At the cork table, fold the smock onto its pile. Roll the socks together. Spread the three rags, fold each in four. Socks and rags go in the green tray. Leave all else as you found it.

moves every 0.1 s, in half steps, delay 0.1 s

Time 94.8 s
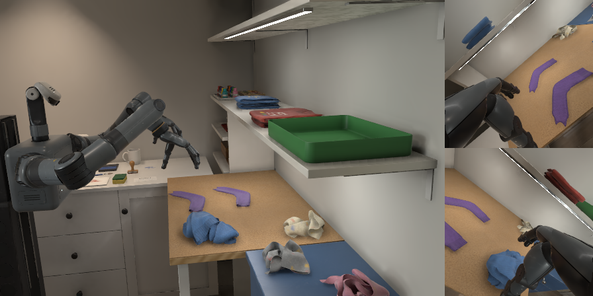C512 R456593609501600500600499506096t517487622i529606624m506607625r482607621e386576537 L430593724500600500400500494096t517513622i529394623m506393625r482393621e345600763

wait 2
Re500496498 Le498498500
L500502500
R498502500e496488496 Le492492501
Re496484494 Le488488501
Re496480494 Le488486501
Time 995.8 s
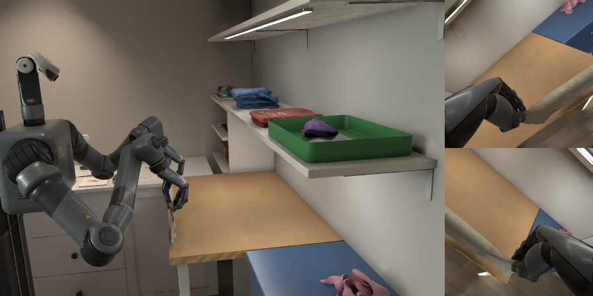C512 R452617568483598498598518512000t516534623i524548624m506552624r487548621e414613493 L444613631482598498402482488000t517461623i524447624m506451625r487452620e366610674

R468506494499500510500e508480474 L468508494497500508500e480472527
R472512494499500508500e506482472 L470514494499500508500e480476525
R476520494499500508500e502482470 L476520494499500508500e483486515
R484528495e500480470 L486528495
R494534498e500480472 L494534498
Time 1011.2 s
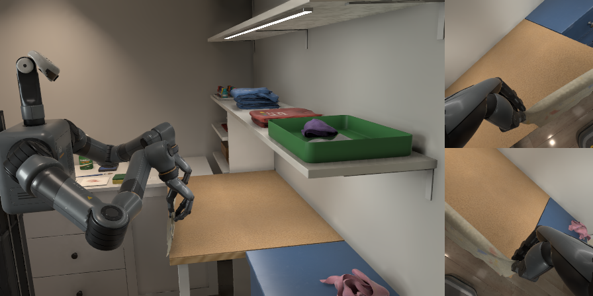C512 R454624567469595496594531512000t516535623i524549624m506552624r487548621e422596481 L448620630469595497406469489000t517461623i524447624m506451625r487452620e371599681

R476480498501500492500 L468480498501500492500
R474484498500500494500 L468482498500500494500
R472488498500500496500t505531486 L468488500500500496500
R472502498 L470502498
R476518496500500502500 L476516498500500502500
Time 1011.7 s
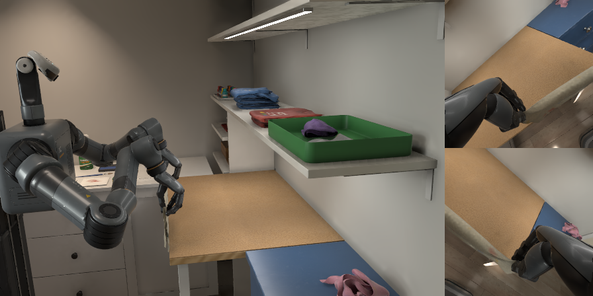C512 R447619566476597497596525512000t516535623i524549624m506552624r487548621e422595479 L439616630475597497404475489000t517461623i524447624m506451625r487452620e364599683

R484528499 L484528499
R494534500500500502500 L492534499
R500532500 L500532500
R502526500 L502526500
R502518500 L502520502
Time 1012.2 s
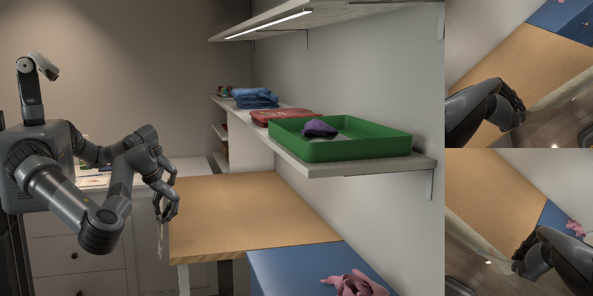C512 R443626566474597497596526512000t516535623i524549624m506552624r487548621e419598477 L436622629474597497404474489000t517461623i524447624m506451625r487452620e358600683

R502512500 L502512500
L502506500
R502502498
hold
R500500500
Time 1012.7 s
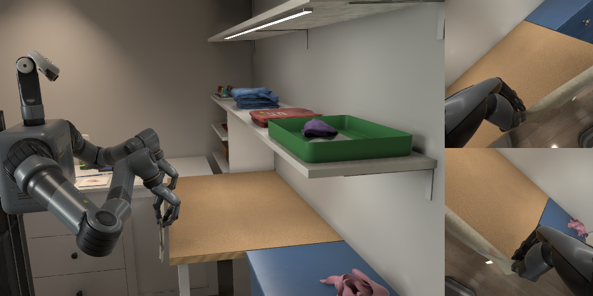C512 R444629566474597497596526512000t516535623i524549624m506552624r487548621e418598477 L436626630474597497404474489000t517461623i524447624m506451625r487452620e357601683

hold
hold
hold
hold
hold
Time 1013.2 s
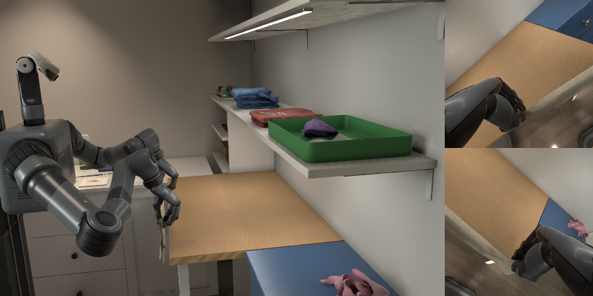C512 R444629566474597497596526512000t516535623i524549624m506552624r487548621e418599477 L436626630474597497404474489000t517461623i524447624m506451625r487452620e357601683

hold
hold
hold
hold
hold
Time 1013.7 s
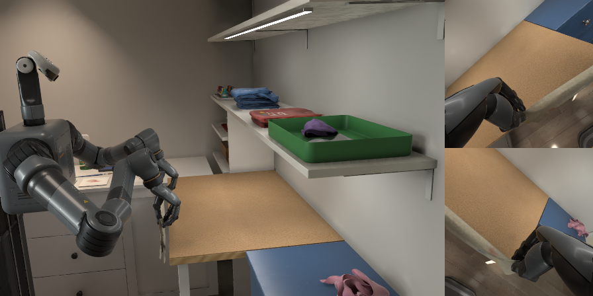C512 R444629566474597497596526512000t516535623i524549624m506552624r487548621e418599477 L436626630474597497404474489000t517461623i524447624m506451625r487452620e357601683

hold
hold
R500504500 L500504500
R502508500 L502508500500500502500
R504512500500500502500 L504514500
R506516500 L506518500
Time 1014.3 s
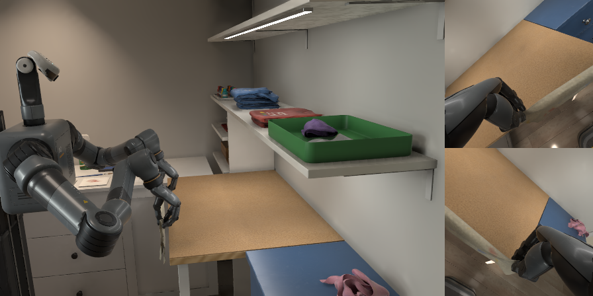C512 R444630566474597497596526512000t516535623i524549624m506552624r487548621e418599477 L436626630474597497404474489000t517461623i524447624m506451625r487452620e357601683

R506522500500500502500 L510522501500500502500
R508524501500500504500 L512524499500500504500
R512524501500500506500 L514524501500498506500
R514522501500500506500 L516524501500500506500
R516520501500500506500 L518524501500500506500
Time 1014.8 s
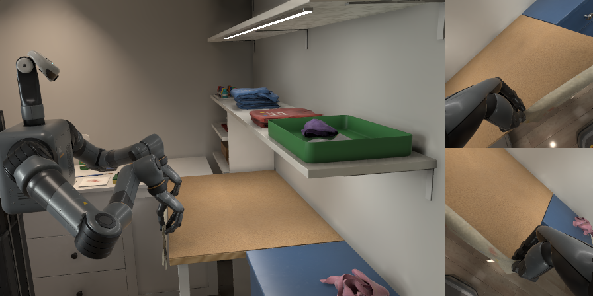C512 R446636566471596496595529512000t516535623i524549624m506552624r487548621e417600477 L439632630470595497405470488000t517461623i524447624m506451625r487452620e359603682

R518518501500500506500 L520522501500500506500
R518516501500500506500 L522520501500500506500
R518516501499500508500 L522520501499500508500
R520516501499500508500 L522520501499500508500
R520514501499500508500 L524516502499500508500
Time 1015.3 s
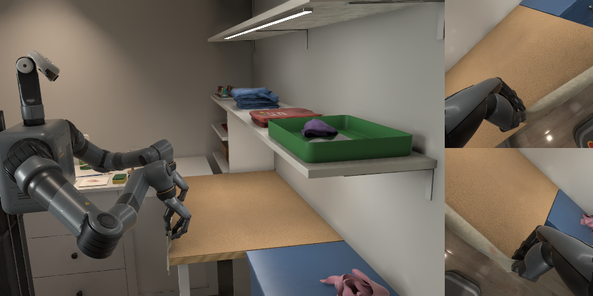C512 R451641567464593496593536511000t516535623i524549624m506552624r487548621e418601479 L445639630464593496408464489000t517461623i524447624m506451625r487452620e365604679

R520512501499500508500 L526516502499500508500
R520512501499500508500 L526516502498500506500
R520512501500500506500 L526514502498500506500
R520510501500500506500e511492511 L526512502499500508500
R522510501500500506500 L526512502499500508500
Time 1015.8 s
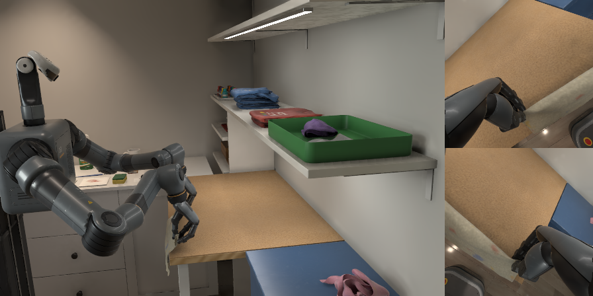C512 R456645567458591495590542511000t516535623i524549624m506552624r487548621e420601482 L451643631458591495410458489000t517461623i524447624m506451625r487452620e373605676

R524510502500500506500 L528512502500500504500
R524508502500500506500 L528510502500500504500
R524506502500500504500 L526510502500500504500
R524506502 L528508502500500502500
R524506502500500502500 L528508502500500502500
